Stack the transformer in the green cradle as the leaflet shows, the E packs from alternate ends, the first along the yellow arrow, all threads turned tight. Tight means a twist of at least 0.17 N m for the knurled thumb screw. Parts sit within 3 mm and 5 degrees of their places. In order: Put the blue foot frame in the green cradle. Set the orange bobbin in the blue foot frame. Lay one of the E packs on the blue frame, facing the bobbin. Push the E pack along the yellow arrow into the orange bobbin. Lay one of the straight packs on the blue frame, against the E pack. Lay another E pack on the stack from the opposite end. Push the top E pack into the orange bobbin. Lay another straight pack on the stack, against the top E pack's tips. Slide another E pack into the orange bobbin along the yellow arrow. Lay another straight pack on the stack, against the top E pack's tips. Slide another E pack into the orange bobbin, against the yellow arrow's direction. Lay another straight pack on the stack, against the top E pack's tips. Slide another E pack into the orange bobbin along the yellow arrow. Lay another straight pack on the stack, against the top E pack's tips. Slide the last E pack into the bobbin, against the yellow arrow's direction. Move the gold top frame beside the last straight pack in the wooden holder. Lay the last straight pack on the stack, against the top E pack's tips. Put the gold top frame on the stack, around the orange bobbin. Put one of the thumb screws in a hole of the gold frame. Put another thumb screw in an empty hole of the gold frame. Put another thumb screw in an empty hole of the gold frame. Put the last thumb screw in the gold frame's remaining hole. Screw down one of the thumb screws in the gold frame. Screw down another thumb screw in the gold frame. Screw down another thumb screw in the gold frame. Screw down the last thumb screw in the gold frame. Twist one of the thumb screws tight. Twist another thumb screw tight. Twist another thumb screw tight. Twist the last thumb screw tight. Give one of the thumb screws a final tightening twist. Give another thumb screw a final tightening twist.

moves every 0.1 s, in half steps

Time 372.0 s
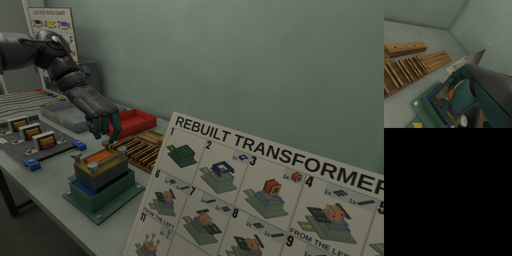C525 R447564366499600499599501488029t515526622i524570623m506570623r492532578l482533570e408513347

R502498499502392499500t500499500
R503498498502392499500
R502498496503392501500
R503502498504404500500
R504508500504422500500
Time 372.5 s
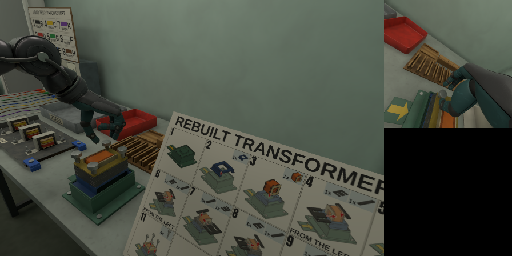C525 R447564365500600499566501575030t515525622i524570623m506570623r492532578l482533570e414513324

R503516498503446501500
R503520498503476501500
R503516501
R501508502
hold
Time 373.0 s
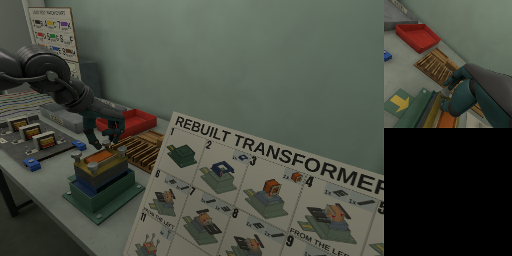C525 R447568365500600500553500585030t515525622i524570623m506570623r492532578l482533570e419517320

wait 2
Rt500503500i500496500m500497500
Rt500505500i500494500m500495500
Ri500494500
Rt500504500i500494499m500495500
Rt500504500i500494499m500495500
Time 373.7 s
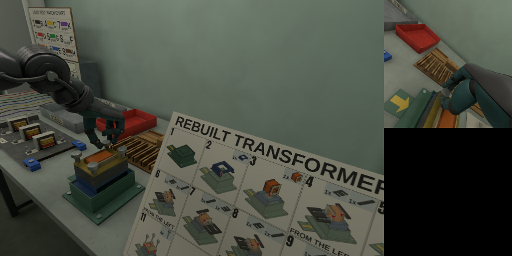C525 R447568365500600500553500585019t515530622i524564623m506565623r492532578l482533570e419517320

Rt500504500m500495500
Rt500499500i499501500m500495500
Rt501506498i499499500m500498499
Rt502516494i498494499m499493497r500499496l501499498
Rt502520493i498491498m499492496l501499496
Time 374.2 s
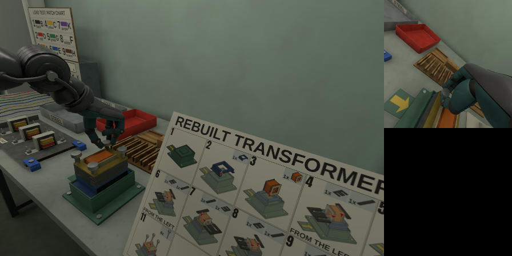C525 R447568365500600500553500585014t515532622i524562623m506562623r492531576l482532569e419517320

R502500499500514500500t502518493r500499496l502499496
R502500499498540501500t502519493i499490497m500490496r500499496l502500496
R501500502498558501500i499489497r500499496l502500496
R501500502500564500500t503519493m500489495r500499496l501499496
R501500502500564500500r500499496l501499496
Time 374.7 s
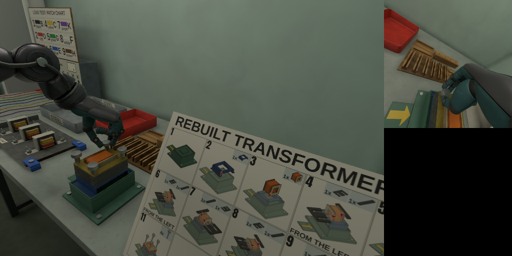C525 R447568365499600500584501554013t512533621i525561622m506562623r492530571l483531562e412517325

R501502502500564500500t506522491i497489497m499487494r500499496l500499496
R502502503499564498500t507524490i497488497m499486494r500499496
R500502504497564499500t508525489r500499496l500500497
R502502503498564501500t509526489r500500496
R502502503500564500500t510526488m499486493r500500496
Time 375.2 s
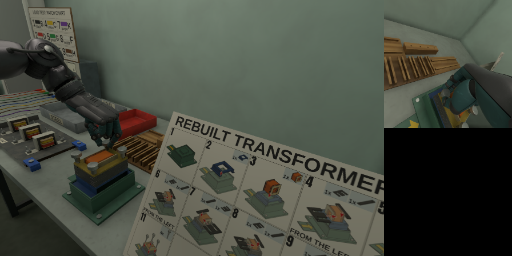C525 R447568366500600500600500502012t510533621i524559622m506561623r492529566l483530558e407517340

R501502502500548500500
R501502502498522501500
R501502502499506503500t512526488r499500498
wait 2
Rt507514495i498494498m501493497r500500499
Rt499500500i500499500m500499500r501500500
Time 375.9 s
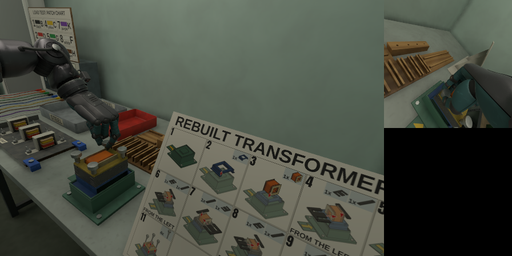C525 R447568366499600500598501480011t510534621i524559622m505561623r492529565l483531557e407517346

Rt500499500i500501500m500501500
hold
Rt501500499i500501500m500501499
Rt501499500i500501501
Rt501495500i500505501m499504500r499500501l500500501
Rt504492500i500511500m500509500r499501506l500499505
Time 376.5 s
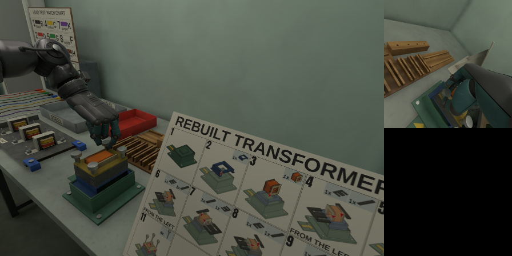C525 R447568366499600500598501480020t510529621i525563623m504566623r493529566l483530557e407517346

Rt504494500i499512500m501509500l500501508
Rt504497501i499506500m502505500l500500506
Rm502499500r499501503l499502509
Ri500498499r499501503
R502494499t501500500r500501503
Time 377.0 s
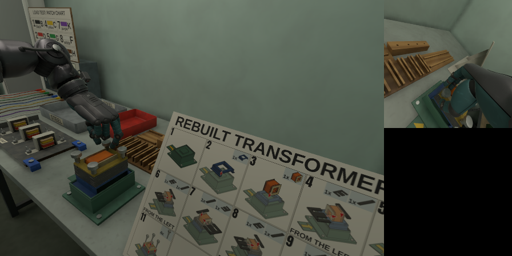C525 R447568366499600500598501480031t514525622i524571623m506571623r491530574l482531567e407517346

R502488499r500501503
R503484501r500501503l501501502
R503482501
R503486501
hold
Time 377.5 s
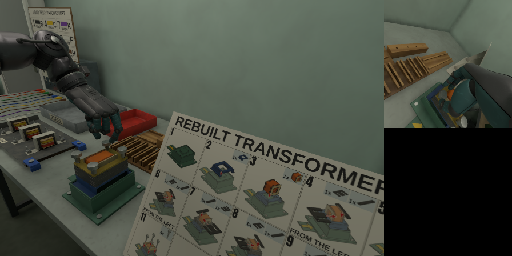C525 R447564366499600500598501480031t514525622i524570623m507570623r491532578l482532570e407513346

R500498500
hold
hold
R504496500500486500500t501503500i500497500m500497500
R508492498500466500500t501507500i500494500m500494500
R512492493500442500500t500510500i500491499m500491500
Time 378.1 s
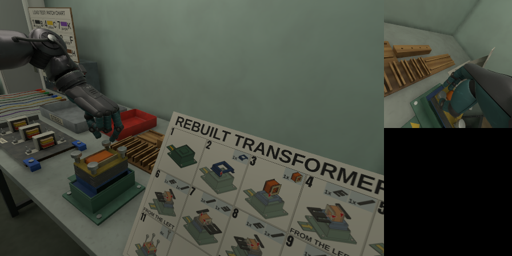C525 R448563366499600499600501492026t515527622i524568623m507568623r491532578l482532570e407512343

R514492489500418500500t500506500i500493500m500495501
R519494486501406502500t501509497i499495499m500496499r500499498l501500499
R525498483503402501500t500499500i500502501m500499500r500499500l500500501
R527500483503400501500t500502500i500499500m500496500
R527502483502398499500i500499500
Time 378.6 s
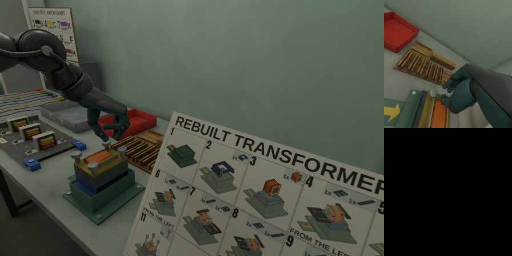C525 R453562362499600499570502571012t515534621i524563623m507561623r492531578l481532570e420511321

R527502483503398501500t500503500i500496499
R527502483503400501500t501509497i499496499m499495498r500500499l501500499
R526500484503402501500t502521491i498489497m499489495r500499496l502500497
R524500485501408502500t499499501i500501500m500501500r500500499l501501500
R520502490501430502500t499494503i501502501m501504502
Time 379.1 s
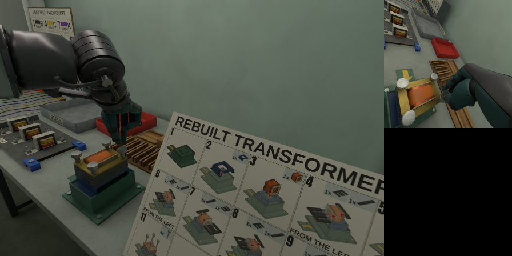C525 R460562357501600500484500599000t516546618i523556621m506553621r492531576l482532569e447512315

R511502495501456502500r500501502
R505500497499478503500m500502501l500500501
R502500499
hold
hold
hold
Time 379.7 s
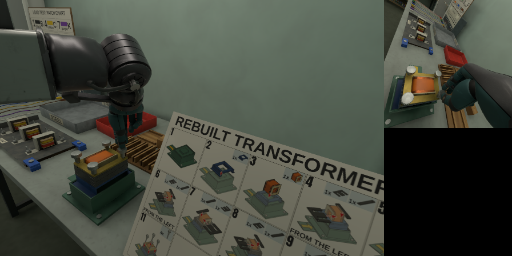C525 R461562357500600501464500593006t515538622i524558622m506558623r492532578l482532570e455512316

R500512500
R500520500500510500500
R501514502500550500500
R502510499498592501500
R501510497498612501500
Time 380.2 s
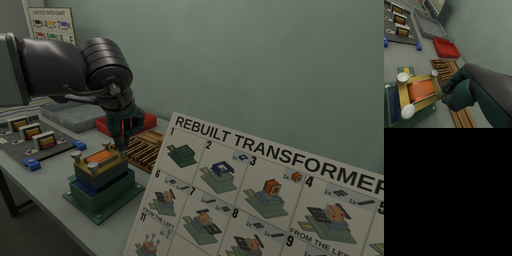C525 R461564357500600500500500600005t515537622i524558622m506557622r492532578l482532570e445514313

R499510498497616499500
R498510501499614498500m500502502
R498510501499610498500
R498510501498612501500
R499510503498614501500
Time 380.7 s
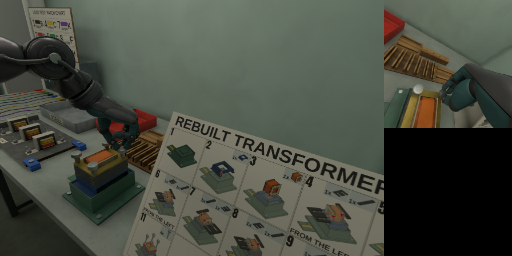C525 R460564357499600500588501547006t515537622i524558622m506558622r492532578l482532570e422513321

R500510504498616501500
R502510503498616501500
R502510503498616501500m501502502
R502510503498616501500
R500510504498616501500
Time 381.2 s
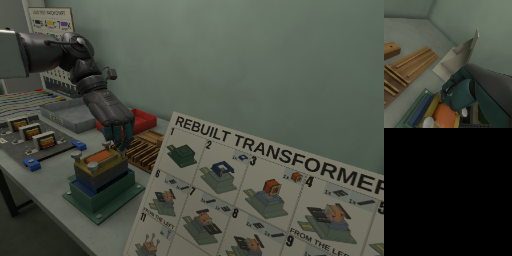C525 R461564357499600501582501442005t515537622i524558622m507556622r492532578l482532570e422513349

R500510504498610501500m500504503
R502504503498572501500
R502498503499522503500
R501498502501462502500m500504502
R500500500500412500500
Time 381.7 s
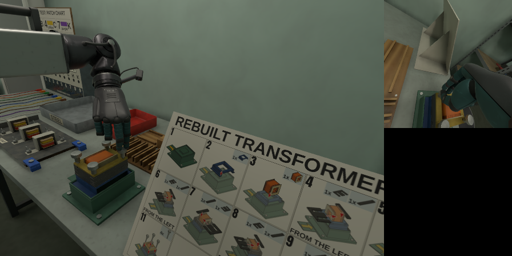C525 R461563358499600500553501415006t515537622i524558622m506558624r492532578l482532570e429513358

R499500498500388500500
R501500497500384500500m500503500
R501500497502384499500m500502500
R499500498502384499500m500500499
R501500497502384499500m500498499
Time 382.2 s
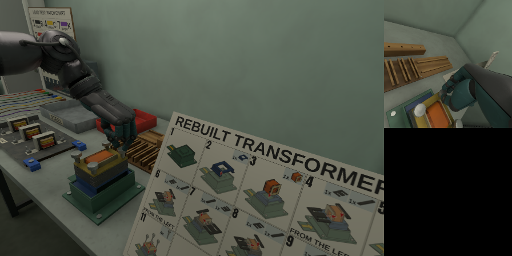C525 R460563357499600498600501507007t515537622i524558622m506561624r492532578l482532570e418513332

R503500498504384500500m500498499
R503498498504386500500m500497499
R503498498503390498500
R504498500503390501500m500497499
R504498500503386501500
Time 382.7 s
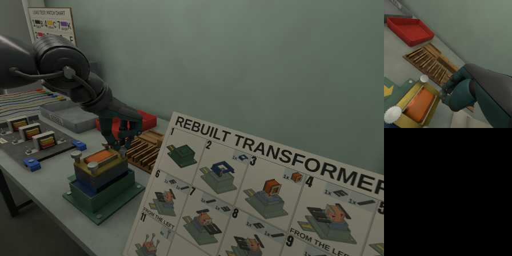C525 R461563357500600498541501591007t515537622i524558622m506560624r492532578l482532570e434513313

R504498500503384501500m500497498
R503498501501386502500
R504504502501422502500
R503510501502474503500m500501501
R500510500499534503500
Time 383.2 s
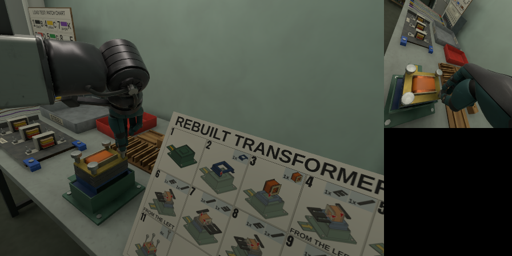C525 R461564357501600501466500594005t515537622i524558622m506556621r492532578l482532570e454514316

R500508500498586501500
R499508498498610501500m500503502
R499510498500614500500
R500510500500614500500m500503502
R498510501500612500500
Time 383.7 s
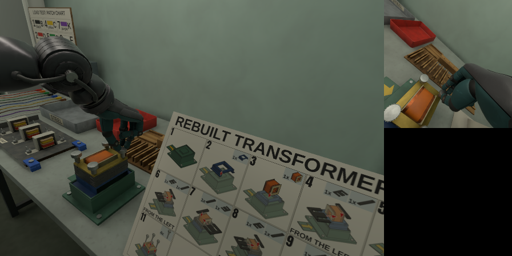C525 R461564357500600500557500582005t515537622i524558622m506557622r492532578l482532570e430514314

R499510503500612500500
R499510503498614501500m500504503
R500510504498616501500
R500510504498618501500
R502510503498618501500m500505503
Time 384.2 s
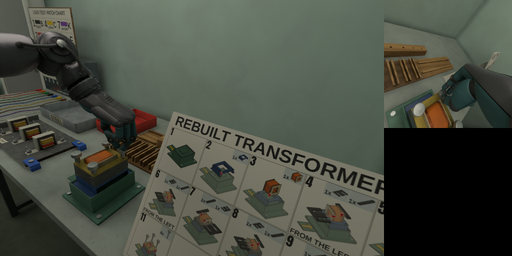C525 R460564357499600500599501487005t515537622i524558622m506556622r492532578l482532570e418513336

R502510503498616501500
R502510503498616501500m501506503
R502510503498614501500m501507503
R502510503498580501500
R502510503498534501500m500507503
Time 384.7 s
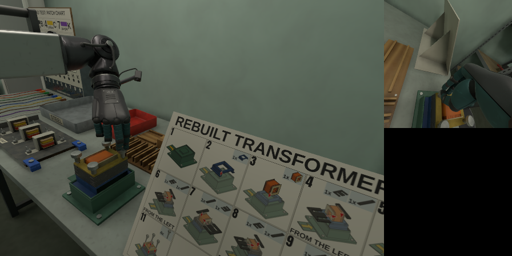C525 R461564357500600500544500410005t515537622i524558622m507556623r492532578l482532570e431514360

Rm500507503
Rm500508503
hold
R501508502
R501502502m500508503
R501496502503482501500m500508503
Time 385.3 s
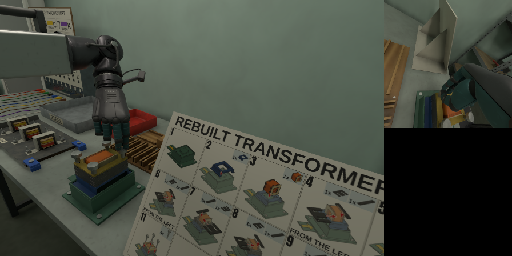C525 R460564358499600500542500409006t515537622i524558622m506558623r492532578l482532570e432514361

R502498499503438501500m500508503
R501500497500400500500m500503501
R498498497501386497500m500496498
R499498498502384499500m500494497
R501500497502386499500m500495498
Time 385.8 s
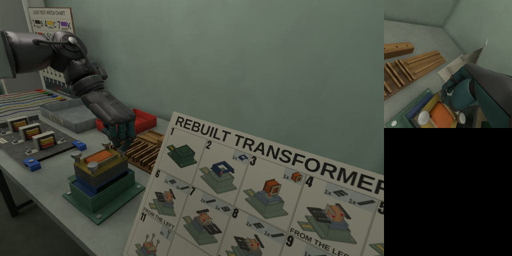C525 R460564357498600499598501483007t515537622i524558622m506560623r492532578l482532570e419513341

R502500499503386498500m500497499
R502498499503384501500
R502498499502384499500
R503498498503388498500
R505500497504390500500
